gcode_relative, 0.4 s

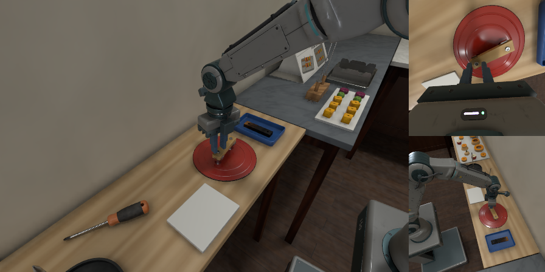R 578 -25 76, 0 0 -100, -39 -92 1, 21. Base. Camera 340 392 507, 44 -64 -63, -83 -55 -2

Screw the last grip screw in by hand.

G91 G1 X0.3 Y0.3 Z-11.5 A0.0 B-0.2 C0.0 S21.5
